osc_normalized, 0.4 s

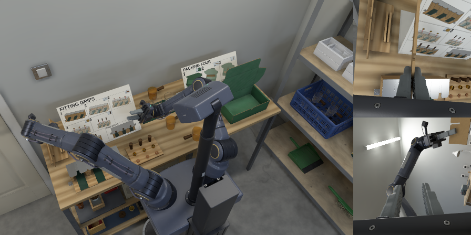R 456 116 1144, -16 88 44, 5 46 -89, 32. L 506 487 1132, 36 -33 -87, -1 -94 35, 3. Base. Camera -488 423 2323, 54 -34 -77, -48 -88 5

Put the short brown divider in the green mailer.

[0.053, 0.130, 0.000, 0.059, 0.001, -0.001, 0.42, -0.206, -0.534, 0.142, -0.398, -0.072, 0.085, 1.00, 0.000, 0.000, 0.000]
